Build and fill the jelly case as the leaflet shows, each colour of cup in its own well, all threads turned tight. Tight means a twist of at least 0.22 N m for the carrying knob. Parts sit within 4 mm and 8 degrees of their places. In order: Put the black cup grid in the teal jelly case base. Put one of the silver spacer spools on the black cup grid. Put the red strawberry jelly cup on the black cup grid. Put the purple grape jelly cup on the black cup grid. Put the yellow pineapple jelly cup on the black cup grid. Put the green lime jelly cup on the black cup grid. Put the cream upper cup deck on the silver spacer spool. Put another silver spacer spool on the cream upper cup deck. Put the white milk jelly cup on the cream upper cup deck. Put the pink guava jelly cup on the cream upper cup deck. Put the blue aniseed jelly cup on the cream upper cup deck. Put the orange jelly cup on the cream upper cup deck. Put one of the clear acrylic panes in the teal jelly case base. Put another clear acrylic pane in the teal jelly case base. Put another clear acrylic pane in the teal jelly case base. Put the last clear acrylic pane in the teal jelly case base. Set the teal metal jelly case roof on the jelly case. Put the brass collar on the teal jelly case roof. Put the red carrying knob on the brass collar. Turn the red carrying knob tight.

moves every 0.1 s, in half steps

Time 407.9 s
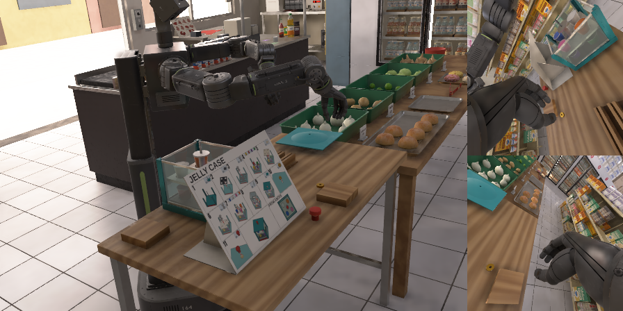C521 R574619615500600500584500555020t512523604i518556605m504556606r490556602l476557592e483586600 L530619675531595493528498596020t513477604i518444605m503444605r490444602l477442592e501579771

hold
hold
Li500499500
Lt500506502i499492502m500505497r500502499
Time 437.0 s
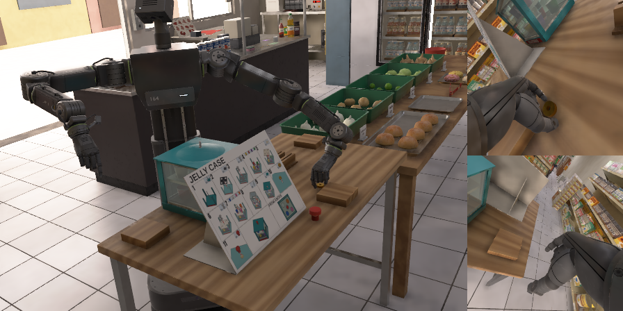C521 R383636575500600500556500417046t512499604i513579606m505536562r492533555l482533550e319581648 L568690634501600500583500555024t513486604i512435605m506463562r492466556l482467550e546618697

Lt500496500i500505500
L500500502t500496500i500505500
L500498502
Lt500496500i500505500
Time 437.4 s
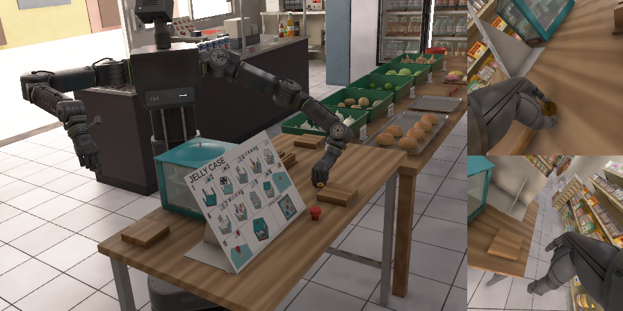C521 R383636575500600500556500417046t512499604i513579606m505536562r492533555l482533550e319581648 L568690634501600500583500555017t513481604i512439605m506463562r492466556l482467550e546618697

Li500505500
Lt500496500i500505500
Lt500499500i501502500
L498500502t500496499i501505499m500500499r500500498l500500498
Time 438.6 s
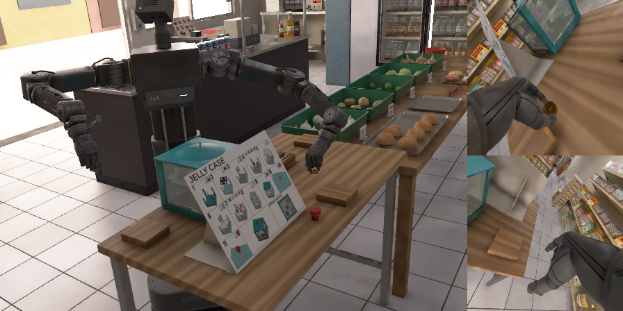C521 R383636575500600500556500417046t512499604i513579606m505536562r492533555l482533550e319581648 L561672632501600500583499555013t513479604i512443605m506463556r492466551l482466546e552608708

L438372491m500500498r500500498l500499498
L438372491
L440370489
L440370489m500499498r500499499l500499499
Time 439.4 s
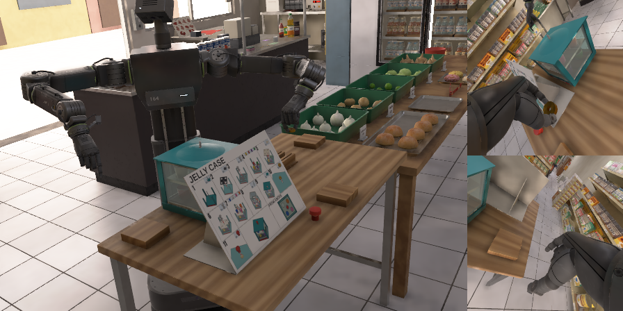C521 R383636575500600500556500417046t512499604i513579606m505536562r492533555l482533550e319581648 L540629628501600500583499556013t513479605i512443605m506462552r492466548l482465543e555594712

L410422488
L391452485
L377476483500500502500e494506456
L367492482e492508452
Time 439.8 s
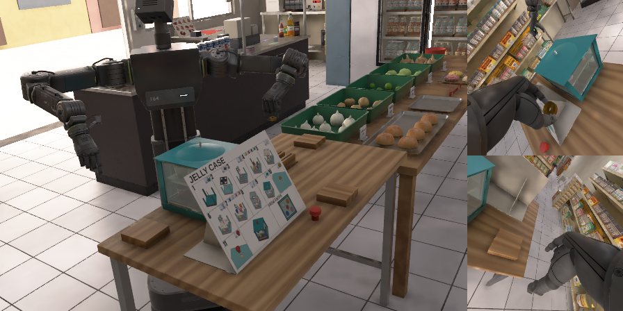C521 R383636575500600500556500417046t512499604i513579606m505536562r492533555l482533550e319581648 L523619626501600500583499556013t513479605i512443605m506462552r492465547l482465543e555593707

L363498482e487516439
L361502480e483516431
L361506480e479514425
L363514478
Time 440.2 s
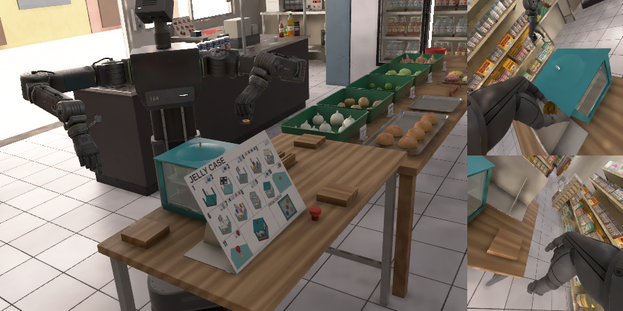C521 R383636575500600500556500417046t512499604i513579606m505536562r492533555l482533550e319581648 L499619622501600500583499556013t513479605i512443605m506462552r492465547l482465543e552595696

L365522478
L367530478
L369534480
L381534483
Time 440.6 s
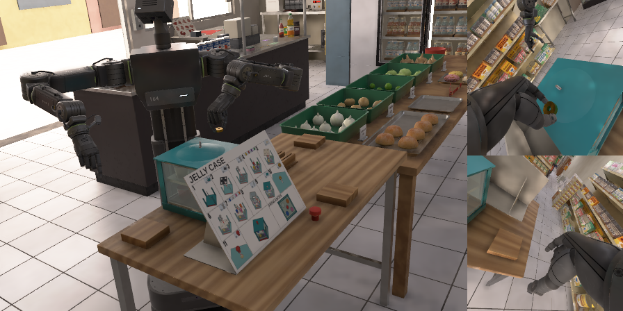C521 R383636575500600500556500417046t512499604i513579606m505536562r492533555l482533550e319581648 L476623618501600500583499556013t513479605i512443605m506462552r492465547l482465543e545600681

L397530485
L428520491
L462510496
hold
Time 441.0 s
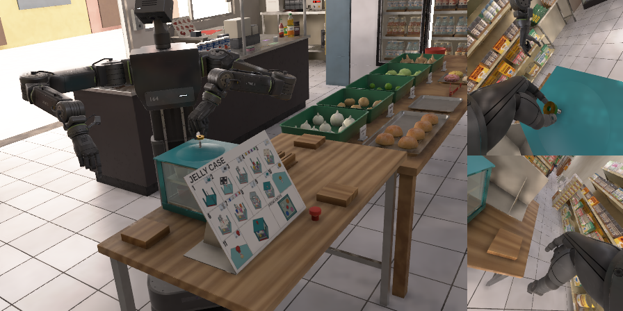C521 R382636575500600500556500417046t512499604i513579606m505536562r492533555l482533550e319581648 L462628615501600500583499556013t513479605i512443605m506462552r492465547l482465543e539603672

L498500502
hold
hold
L500498502500498500500
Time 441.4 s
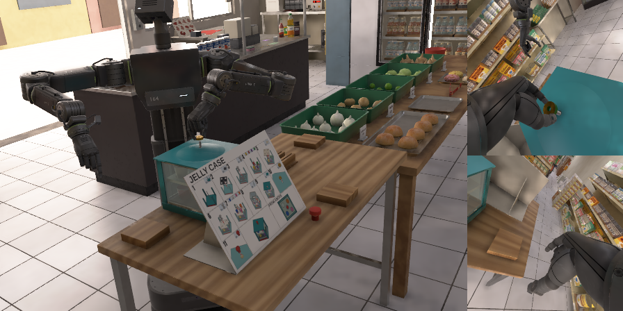C521 R382636575500600500556500417046t512499604i513579606m505536562r492533555l482533550e319581648 L462628615501600500583500556013t513479605i512443605m506462552r492465547l482465543e538604671

hold
L502500502
L502504502
L502506502
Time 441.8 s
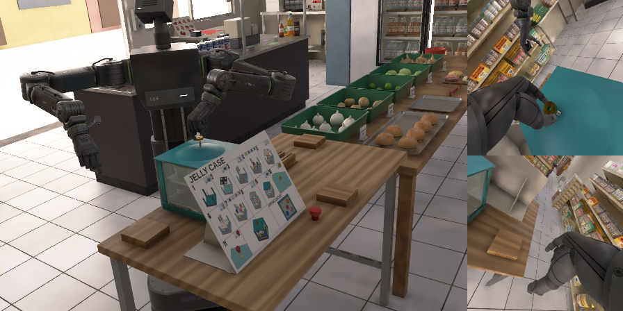C521 R382636575500600500556500417046t512499604i513579606m505536562r492533555l482533550e319581648 L462628615501600500583500556013t513479605i512443605m506462552r492465547l482465543e538604671

L502508502502500502500
L502508502
L502510502
L500510504
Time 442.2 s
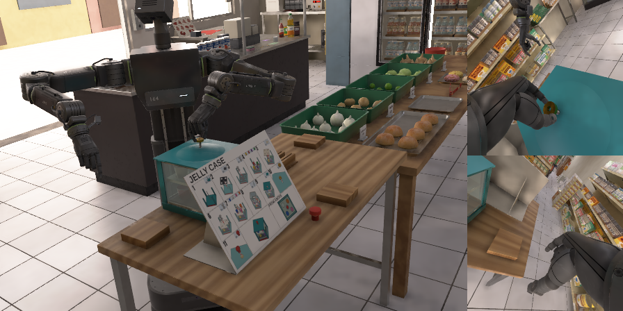C521 R382636575500600500556500417046t512499604i513579606m505536562r492533555l482533550e319581648 L462630615500600501583500556013t513479605i512443605m506462552r492465547l482465543e538604672

L500510504
L500508504
L500506502
hold
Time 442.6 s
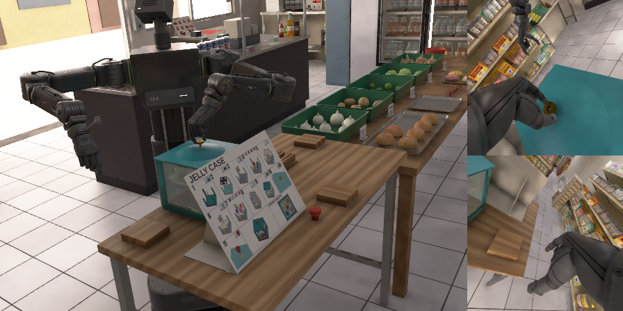C521 R382636575500600500556500417046t512499604i513579606m505536562r492533555l482533550e319581648 L462631615500600501583500556013t513479605i512443605m506462552r492465547l482465543e538605672

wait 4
L502500502
hold
hold
L502498504
hold
hold
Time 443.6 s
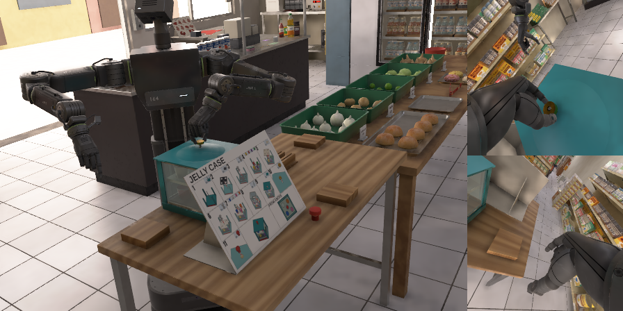C521 R382636575500600500556500417046t512499604i513579606m505536562r492533555l482533550e319581648 L462632616500600501583500556013t513479605i512443605m506462552r492465547l482465543e539605673

hold
L500504502
L500510502
L502516502
L502518502
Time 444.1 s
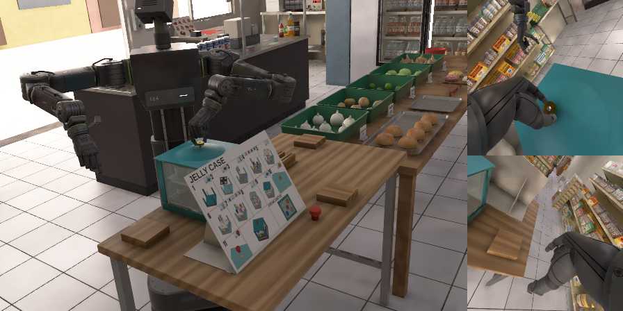C521 R382636575500600500556500417046t512499604i513579606m505536562r492533555l482533550e319581648 L462633615500600501583500556013t513479605i512443605m506462552r492465547l482465543e539606673

L502516502
L500512502
hold
hold
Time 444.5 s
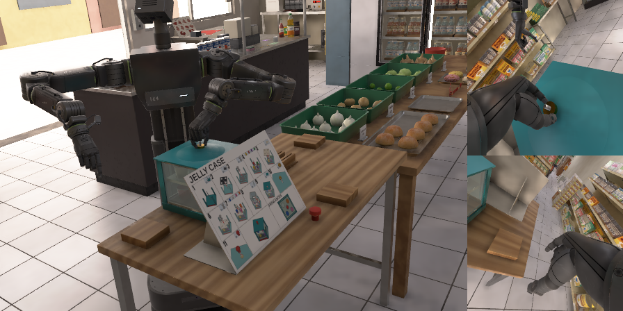C521 R382636575500600500556500417046t512499604i513579606m505536562r492533555l482533550e319581648 L462635615500600501583500556013t513479605i512443605m506462552r492465547l482465543e538607673

hold
Lt500494499i501505499
L502498502t500501500i500501500
Li500499500
L502494502t500502500i500499500
L500484504t500502500i500498500
L500472504t500503500i500497500
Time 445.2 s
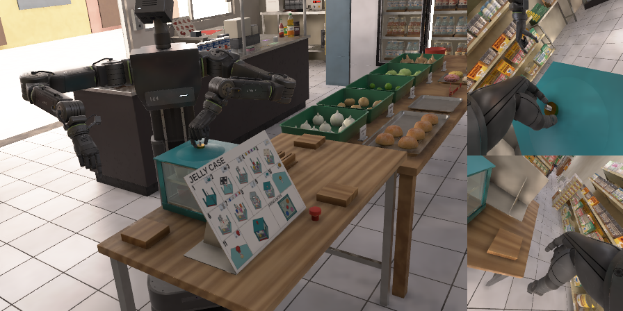C521 R382636575500600500556500417046t512499604i513579606m505536562r492533555l482533550e319581648 L462634615500600501583500556017t513481605i512441606m506462552r492465547l482465543e539607673

L500462504t500507500i500492500m500501504r500501503l500501502
L500460504m500502506
L500468504m500502506r500502504l500502504
Lm499500505r500501505l500500503
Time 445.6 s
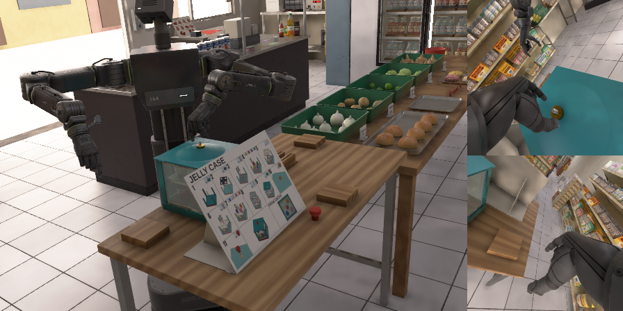C521 R382636575500600500556500417046t512499604i513579606m505536562r492533555l482533550e319581648 L462628616500600501583500556026t513487605i512433606m506464559r492467551l482466546e539604672

Lm499499504
Lm500499503r500499503l501501503
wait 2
Lt500501500i501499500m500500501
Lt500506501i502493501m499499510
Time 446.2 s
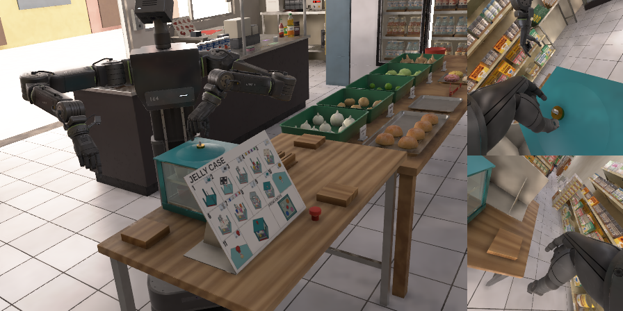C521 R382636575500600500556500417046t512499604i513579606m505536562r492533555l482533550e319581648 L462628616500600501583500556027t513488605i512433606m505463562r492466555l482467550e538604672

Lt500513500i504486500m498488529
Lt500519499i505481499m499463540
Lt500517498i505486499m501452531
Li504492498m502460513
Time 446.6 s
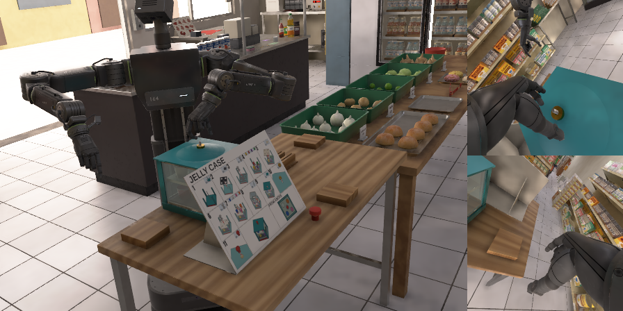C521 R382636575500600500556500417046t512499604i513579606m505536562r492533555l482533550e319581648 L462628616500600501583500556071t513507604i518414605m504432604r492466555l482467550e538604672

Lm501479501
hold
hold
L524486491500492500500t500495501i500509501m500506500e508488506
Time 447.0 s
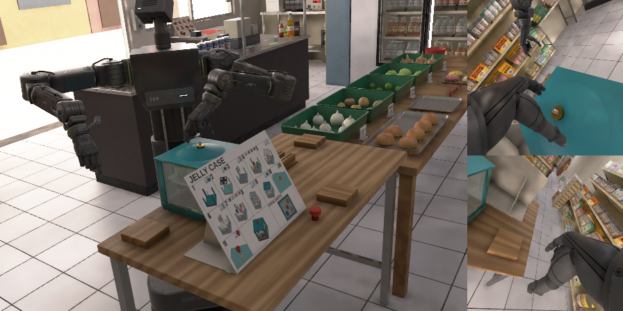C521 R382636575500600500556500417046t512499604i513579606m505536562r492533555l482533550e319581648 L462628616500600501583500556081t513511603i520411604m505411605r492466555l482467550e538604672

L551472480500484500500t500489501i500515501m500512500e517474515
L578456467500474500500t500486501i500514501m500512500e529450523
L596448460500468500500t500489500i500505500m500510500e529446525
L604442457500464500500t500495500i500503500m500505500e525456525
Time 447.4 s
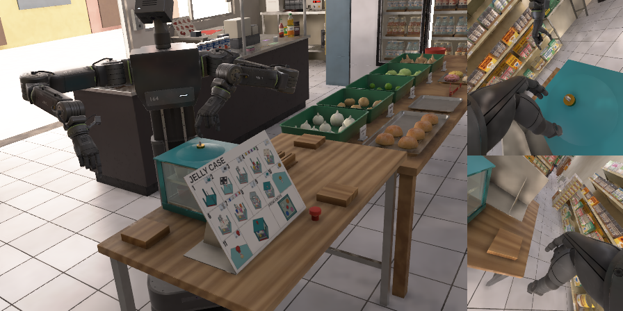C521 R382636575500600500556500417046t512499604i513579606m505536562r492533555l482533550e319581648 L473622611500600501575500566059t513497605i520426605m505424605r492466555l482467550e543597675

L608442455500462498500t500498500i500502500m500501500e523458527
L610452453498462498500t500493500i500505500m500503499r500500499l500500499e517458521
L614464453498462498500t500499500i500501500m500501500r500500501l500500501
L618480451498462500500i500499500l500500501
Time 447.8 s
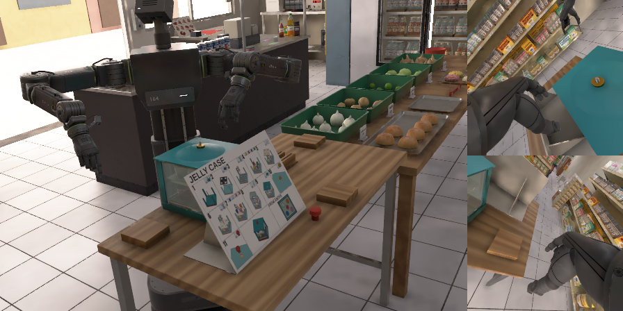C521 R382636575500600500556500417046t512499604i513579606m505536562r492533555l482533550e319581648 L492614602500600501558499581051t513492605i520429605m505428605r492466555l482467549e546590680

L620490449500462500500
L620496449500462498500
L620500449500462498500
L612514453498462498500
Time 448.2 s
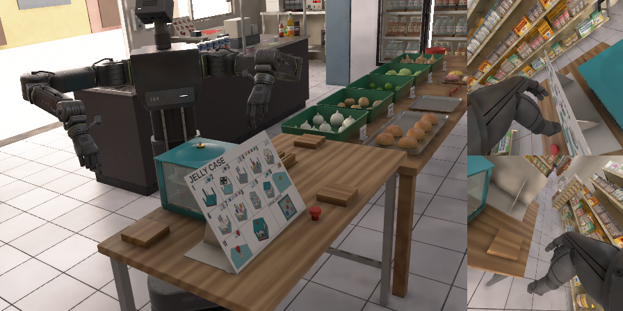C521 R383636575500600500556500417046t512499604i513579606m505536562r492533555l482533550e319581648 L513612593499600501538499592054t513494605i520427605m505427605r492466556l482467550e547589681

L602532456498462498500
L586560464498462498500
L573584469498462498500
L561604475500462498500
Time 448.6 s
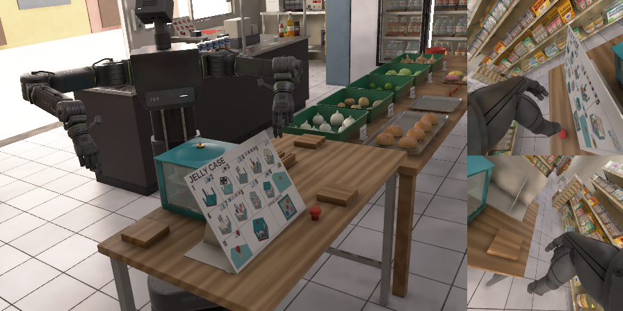C521 R383636575500600500556500417046t512499604i513579606m505536562r492533555l482533550e319581648 L529621586499600501517499599054t513494605i520427605m505427605r492466556l482467550e546592680

L555614476500462498500
L551620478500462498500
L551622478498462498500
L551622480498462498500
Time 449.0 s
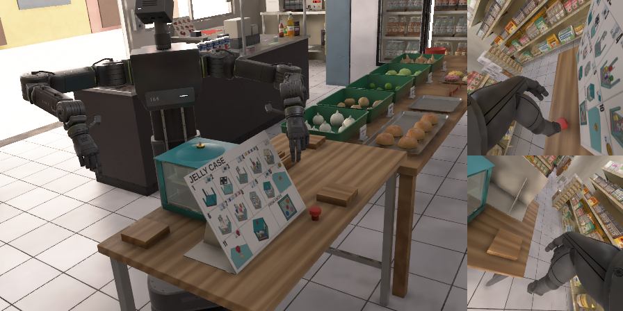C521 R383636575500600500556500417046t512499604i513579606m505536562r492533555l482533550e319581648 L539640581499600501494499600054t513494605i520427605m505427605r492466556l482467550e545599679

L551622480498462498500
L549622480498462498500
L549618480500464498500e456542456
L543606482500468498500e452534454
